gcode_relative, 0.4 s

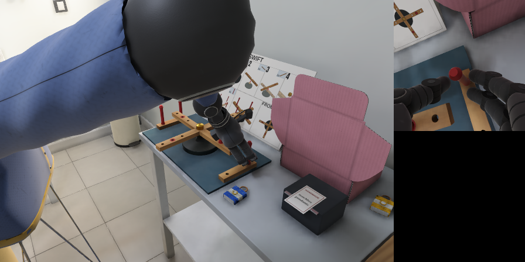R 781 -47 77, 52 23 -82, 0 -96 -27, 25, tips 0 -25 176, 15 23 178, -15 23 178. Base. Camera 462 -778 617, 19 84 -50, 97 -25 -4

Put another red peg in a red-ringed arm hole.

G91 G1 X1.6 Y0.9 Z-3.5 A0.0 B0.0 C0.0 S12.6
M100 (thumb) 0.0 5.0 0.0
M100 (index) 0.0 -4.8 0.0
M100 (middle) 0.0 -6.0 0.0
